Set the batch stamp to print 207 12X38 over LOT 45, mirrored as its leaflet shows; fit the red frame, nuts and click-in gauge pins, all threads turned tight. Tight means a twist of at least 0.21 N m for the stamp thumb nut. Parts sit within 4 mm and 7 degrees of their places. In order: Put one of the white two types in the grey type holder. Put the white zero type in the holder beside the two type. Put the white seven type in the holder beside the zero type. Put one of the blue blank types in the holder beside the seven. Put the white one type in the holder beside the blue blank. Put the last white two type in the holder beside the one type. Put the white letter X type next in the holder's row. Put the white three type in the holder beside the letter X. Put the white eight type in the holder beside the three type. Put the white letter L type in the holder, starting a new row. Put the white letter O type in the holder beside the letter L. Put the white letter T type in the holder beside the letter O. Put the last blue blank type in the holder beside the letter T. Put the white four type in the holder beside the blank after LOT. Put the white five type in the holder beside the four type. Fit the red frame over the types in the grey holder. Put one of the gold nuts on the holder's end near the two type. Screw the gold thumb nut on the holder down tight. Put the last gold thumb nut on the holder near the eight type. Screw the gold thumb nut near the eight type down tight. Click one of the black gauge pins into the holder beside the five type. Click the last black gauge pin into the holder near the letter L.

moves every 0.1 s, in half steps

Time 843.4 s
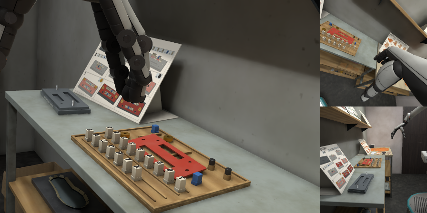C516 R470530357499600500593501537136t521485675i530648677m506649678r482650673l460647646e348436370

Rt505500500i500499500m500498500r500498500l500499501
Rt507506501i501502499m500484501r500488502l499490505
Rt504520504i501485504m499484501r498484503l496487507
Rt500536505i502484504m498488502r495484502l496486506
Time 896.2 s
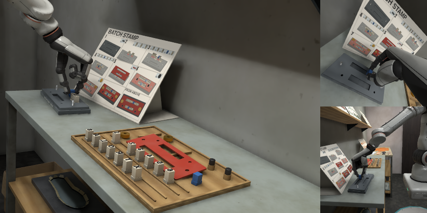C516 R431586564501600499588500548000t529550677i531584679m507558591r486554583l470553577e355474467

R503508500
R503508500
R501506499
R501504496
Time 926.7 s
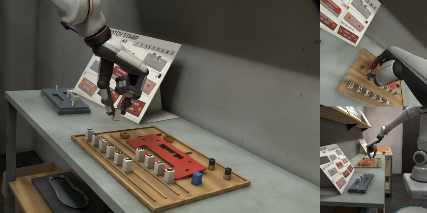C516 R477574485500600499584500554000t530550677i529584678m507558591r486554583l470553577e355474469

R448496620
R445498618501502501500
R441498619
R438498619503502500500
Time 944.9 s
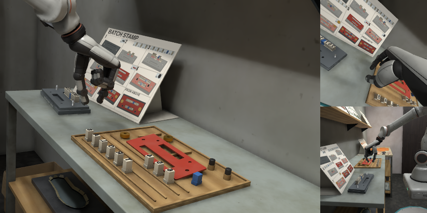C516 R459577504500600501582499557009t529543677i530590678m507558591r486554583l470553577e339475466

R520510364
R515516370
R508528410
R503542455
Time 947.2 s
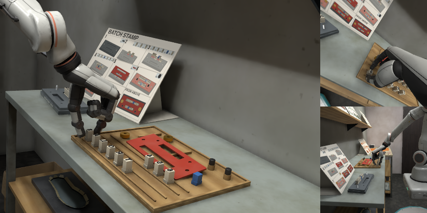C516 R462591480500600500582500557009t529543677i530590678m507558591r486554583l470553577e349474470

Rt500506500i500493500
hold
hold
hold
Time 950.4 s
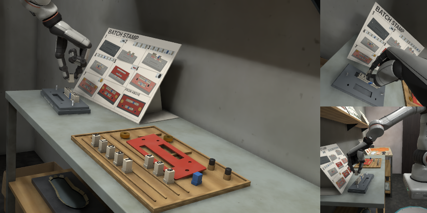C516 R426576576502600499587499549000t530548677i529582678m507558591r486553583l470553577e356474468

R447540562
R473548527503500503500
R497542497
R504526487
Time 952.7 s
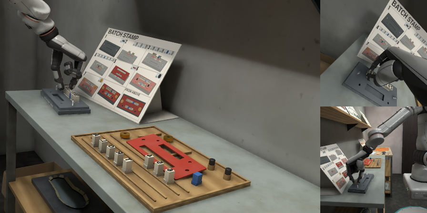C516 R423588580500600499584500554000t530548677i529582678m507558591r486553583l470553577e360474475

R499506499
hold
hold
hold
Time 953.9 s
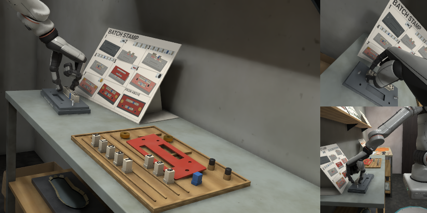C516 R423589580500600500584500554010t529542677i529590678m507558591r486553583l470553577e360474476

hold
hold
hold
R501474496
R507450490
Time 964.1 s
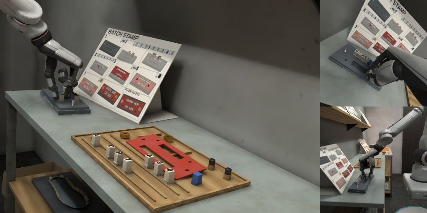C516 R425589553500600499585501553000t528548677i530583678m507558591r486553583l470553577e348475456

R499480499t501501500i500500499
R497482503500502500500i500499499
R496492504t501502499
R497498503500500500500t501504498i500497499
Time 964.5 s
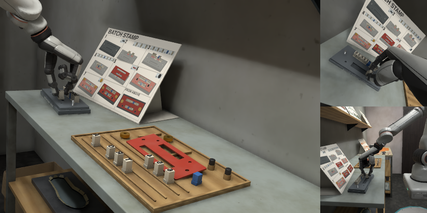C516 R424586554500600500585500553001t529548678i530584678m507558591r486553583l470553577e347475455

R500498500t501505498i500496499
Ri499495499
hold
R500500497499500499500
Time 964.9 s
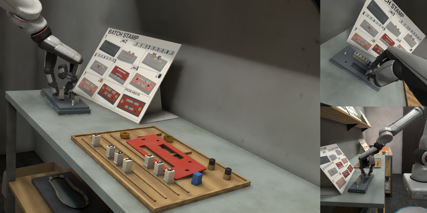C516 R424585554500600500585500553000t529549677i529583678m507558591r486553583l470553577e347475455

R500502497494496495500
R500504497490494493500
R500504500491496495500
R501504501
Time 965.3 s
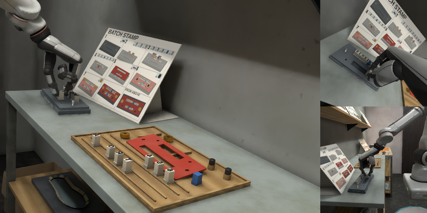C516 R425586553504600494583500555000t529549677i529583678m507558591r486553583l470553577e349475456

R504506501
R504508501
R501508499
R500508497
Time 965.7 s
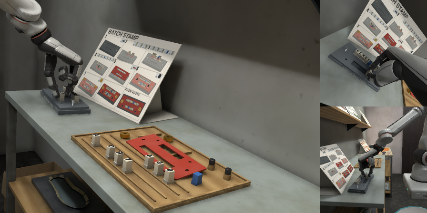C516 R425588554504600494583500555000t529549677i529583678m507558591r486553583l470553577e350475457

R501506496
R503506497
hold
Rt499501501i501500500
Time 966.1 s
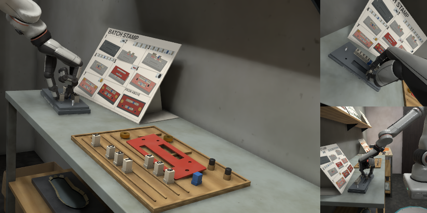C516 R425589553504600494583500555000t530548677i529582678m507558591r486553583l470553577e350475458

hold
Rt498503501i502500500
Rt498505500
Rt498506498i500499499
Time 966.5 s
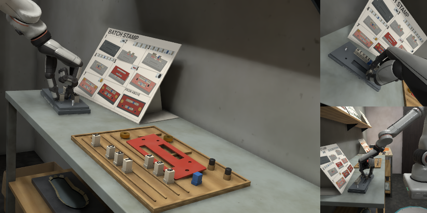C516 R425589553504600494583500555001t529548678i531583678m507558591r486553583l470553577e350475458

Rt504491499i500507500
Rt507490498i499507500
Rt508487499i499508500
Rt500495500i499509501
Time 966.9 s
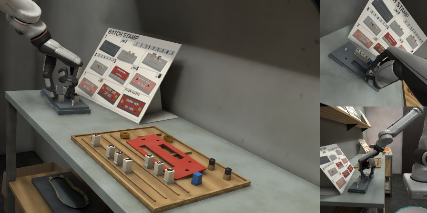C516 R425589553504600494583500555011t534540677i531587678m507558591r486553583l470553577e350475457

Rt497500501i500509502
Rt496503501i501506502
R501504499t498503501i502501502
Ri502498501
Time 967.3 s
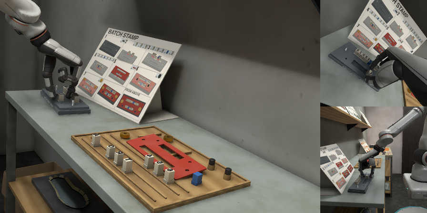C516 R425589553505600494583499556014t531539678i531591679m507558591r486553583l470553577e349475457

Ri502496500
Ri501496499
Ri499498499
Ri497500499
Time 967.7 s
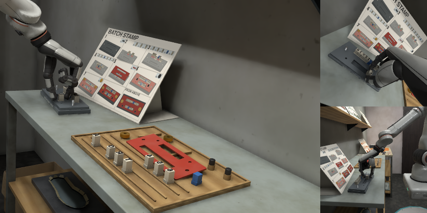C516 R425589553504600494583500555011t531540678i532586678m507558591r486553583l470553577e350475458

Ri498502500
R500484497i500504501
R500462497i501506501
R519448479499500501500t499502500i500503501
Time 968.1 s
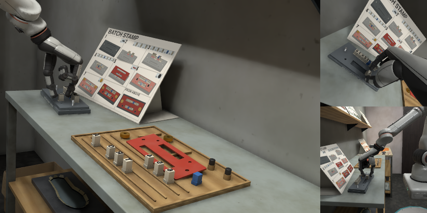C516 R425586553504600494583500555013t531540678i531589679m507558591r486553583l470553577e348475456

R550454448496498507500t499503499i499500500
R575468422495498512500t498503499i499499499
R589482410495500512500
R588490402495500509500
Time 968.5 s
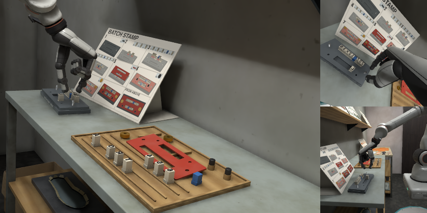C516 R439578538497600492583507556009t529543677i530590678m507558591r486553583l470553577e343475457

R584492395496500507500t500501500
R576494388
R568498383499500501500
R559500381500498497500
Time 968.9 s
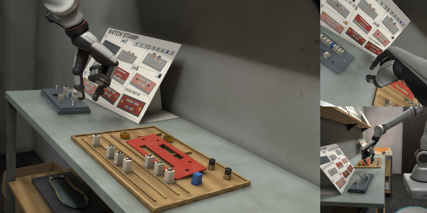C516 R456577515492599492582511556009t529544677i530590678m507558591r486553583l470553577e344475465

R552502377501498496500
R547502373503500494500
R546504372503500494500
R546504374503500494500
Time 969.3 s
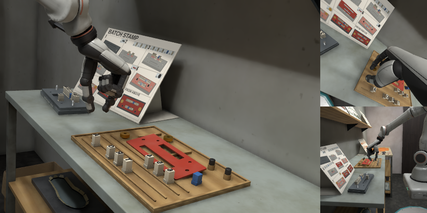C516 R467577489495600496582506557009t529544677i530590678m507558591r486553583l470553577e349474469

R547504373501500496500
R545506376501500496500
R541510383501500496500
R532522411501500496500
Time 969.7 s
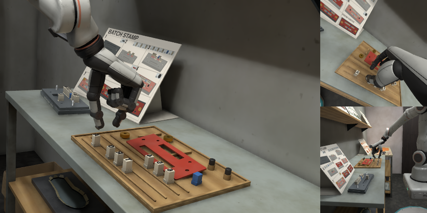C516 R477578462499600500582501557009t529544677i530590678m507558591r486553583l470553577e362474467

R517536451
R505534483
R499518499
hold
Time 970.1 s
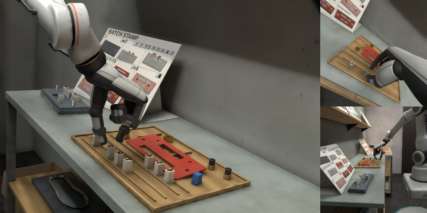C516 R479584455500600501582500557009t529544677i530590678m507558591r486553583l470553577e369475465

hold
hold
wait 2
R499500501
hold
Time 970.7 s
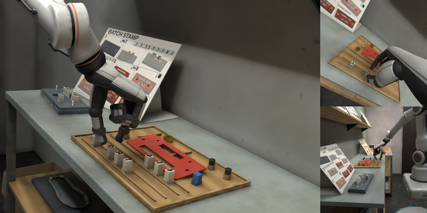C516 R479585456500600500582500557009t529544677i530590678m507558591r486553583l470553577e368474465

R499498501
R499498501
hold
R499502501
R500512500
R500524500
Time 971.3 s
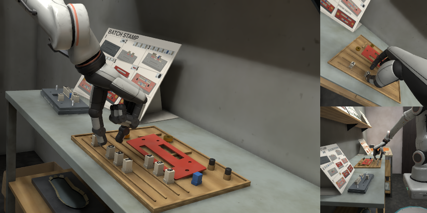C516 R479586456500600500582500557009t529544677i530590678m507558591r486553583l470553577e368474465

R500530500
R499526501
R499516501
hold
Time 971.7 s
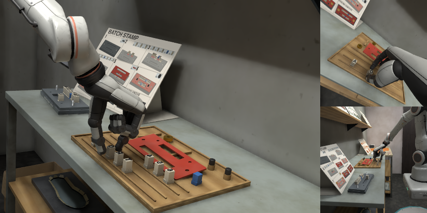C516 R479591456500600500582500557009t529544677i530590678m507558591r486553583l470553577e371475464

hold
hold
hold
Rt500505500i500493500
hold
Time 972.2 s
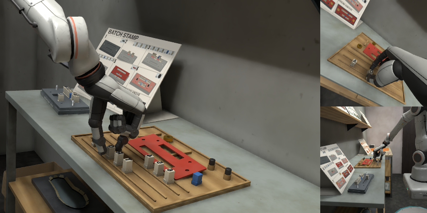C516 R479591456500600500582500557004t529546677i530586678m507558591r486553583l470553577e371475464

hold
Ri500498500
Rt499503499i500497500
Rt498504499i500496500
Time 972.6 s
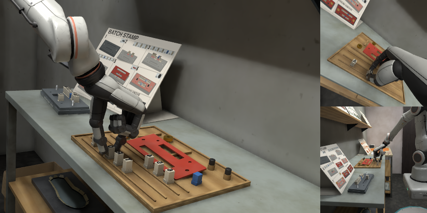C516 R479591456500600500582500557001t529548677i530583679m507558591r486553583l470553577e371475464

Rt498505498i500495499
Ri500495498
Rt500505498
Rt502505499i500497498
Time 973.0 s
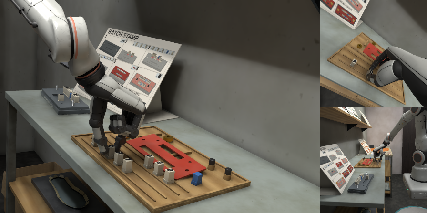C516 R479591456500600500582500557000t528549677i530583678m507558591r486553583l470553577e371475464

hold
hold
R499472501
R497446506
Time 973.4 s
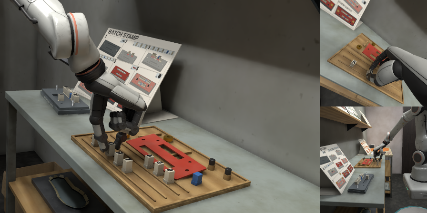C516 R479587456500600500582500557000t529550677i530584678m507558591r486553583l470553577e370475464

R487430532
R475432564499502504500
R462452595497502506500
R455480616496502507500
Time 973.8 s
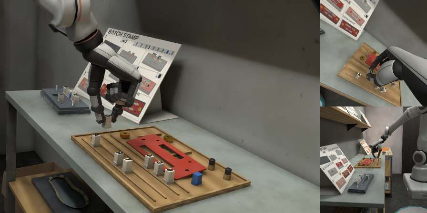C516 R473576472498600498583503556000t529550677i530584678m507558591r486553583l470553577e357474469

R451494623497502506500
R451494623497502506500
R450494624499502507500
R448496626499502507500
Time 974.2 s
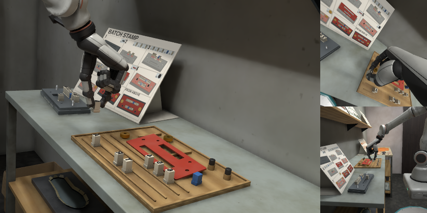C516 R462575498493600494584509554000t529550677i530584678m507558591r486553583l470553577e345474468

R450496622500502506500
R447496625502502504500
R442496618503504503500
R435498614
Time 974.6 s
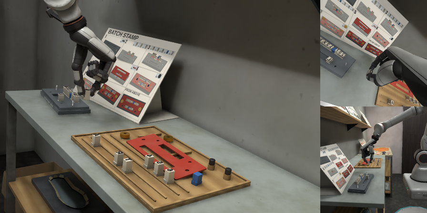C516 R450574524491599493585511552000t529550677i530584678m507558591r486553583l470553577e343475463

R425500613504502498500
R421504606506502497500
R415506601508502494500
R410508597510502492500
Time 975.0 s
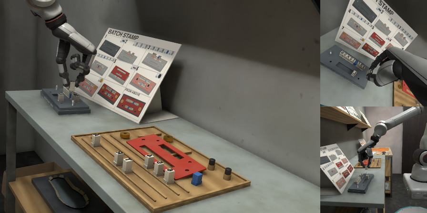C516 R433575547496600495586506551000t529550677i530584678m507558591r486553583l470553577e344476456

R419522581510502492500
R434538564508502494500
R465546530
R493544499
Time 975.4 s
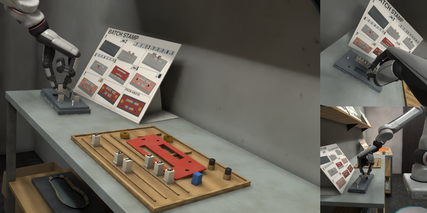C516 R422583558501600499586500550000t529550677i530584678m507558591r486553583l470553577e349475455

R505528488
R504510493
hold
hold
hold
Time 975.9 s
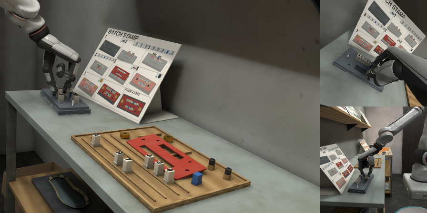C516 R422585557500600500586500550000t529550677i530584678m507558591r486553583l470553577e349475456

hold
hold
R503498497
hold
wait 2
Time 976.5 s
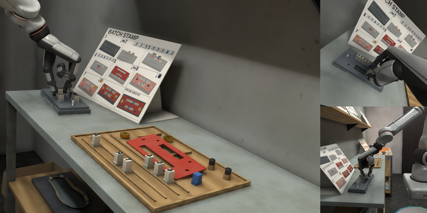C516 R422585557500600500586501550000t529550677i530584678m507558591r486553583l470553577e349475456

R498502496500504500500
R498504493499508499500
R500504494
R501504499
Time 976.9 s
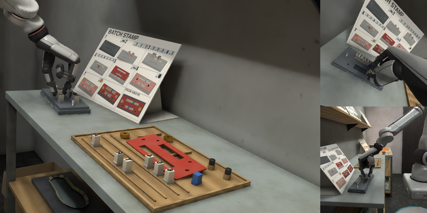C516 R422586556500600499588500547000t529550677i530584678m507558591r486553583l470553577e350475456

R503506500
R503508500
R503508500
R501508499
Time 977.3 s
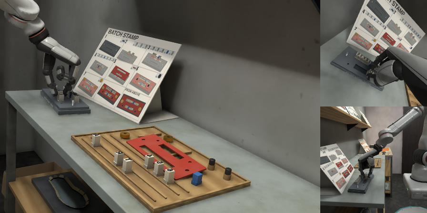C516 R423588556500600499588500547000t529550677i530584678m507558591r486553583l470553577e350475458

R500508497
R500506497
hold
hold
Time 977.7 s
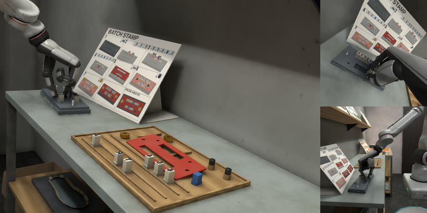C516 R423589556500600499588500547000t529550677i530584678m507558591r486553583l470553577e351475458

hold
Rt504490500i500507500
Rt505485499
Rt506485499i499507500
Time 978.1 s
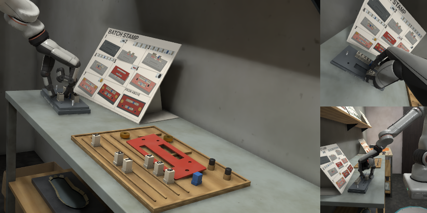C516 R423589556500600499588500547010t533542677i530589678m507558591r486553583l470553577e351475458

Rt499498500i500503500
Rt496506501
Rt496508501i500500501
Ri500498501
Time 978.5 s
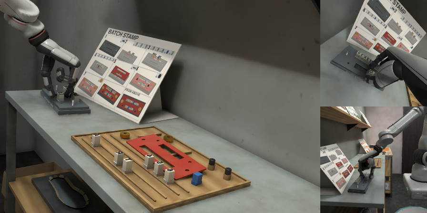C516 R423589556500600499588500547011t531542677i530591678m507558591r486553583l470553577e351475458

Ri500496501
Ri500496500
Rt499501500i500500499
hold
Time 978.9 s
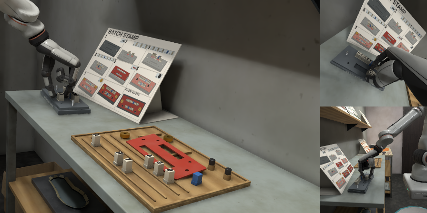C516 R423589556500600499588500547008t530543677i530588678m507558591r486553583l470553577e351475458

Rt499501500
R501496499t499500500i500501500
R501476499i500502501
R507454493i500501500
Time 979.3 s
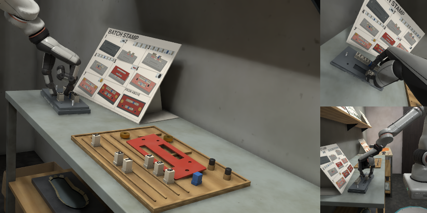C516 R423586556500600499588500547009t529544677i530590678m507558591r486553583l470553577e350475457

R531448466499500504500
R561458439496498507500
R581474419493498510500
R590484409493498510500
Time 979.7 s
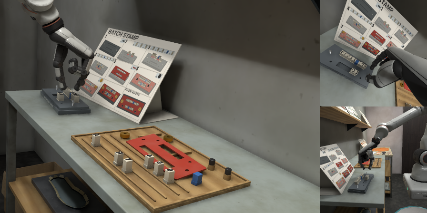C516 R436578542494600496587507548009t529544677i530590678m507558591r486553583l470553577e344476455

R589492405495496509500
R587492401495496506500
R582494397494498503500
R577496394496498502500
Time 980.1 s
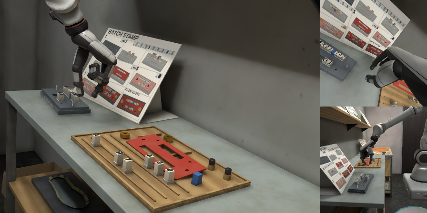C516 R454576521489599495586513550009t529544677i530590678m507558591r486553583l470553577e345475464

R571498392496496502500
R567498390
R564498388496496499500
R562500386
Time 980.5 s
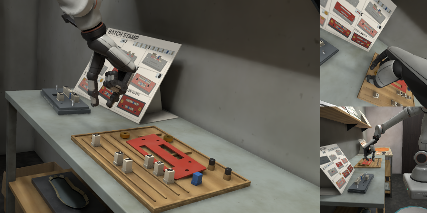C516 R467576500488599494584513552009t529544677i530590678m507558591r486553583l470553577e353474469

R559502384497498497500
R553502384500496494500
R549504383501496493500
R545506379501498493500
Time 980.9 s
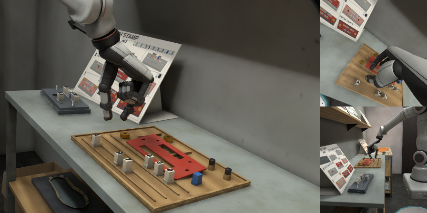C516 R481576472492600496583509555009t529544677i530590678m507558591r486553583l470553577e364474468

R539506376502498491500
R535506378504496490500
R529512384504498490500
R527518392502498491500
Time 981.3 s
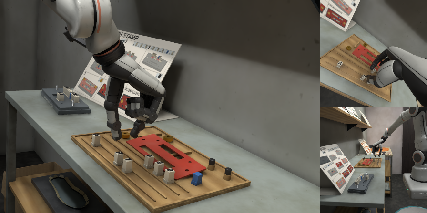C516 R489578446498600500582501557009t529544677i530590678m507558591r486553583l470553577e375476462

R518530433501498496500
R507538471
R500526494
hold
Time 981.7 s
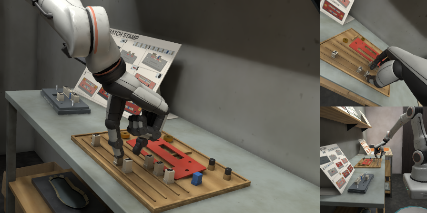C516 R491584439499600501582500557009t529544677i530590678m507558591r486553583l470553577e382478457

R499498504499500499500
hold
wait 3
R497498500
R496498502
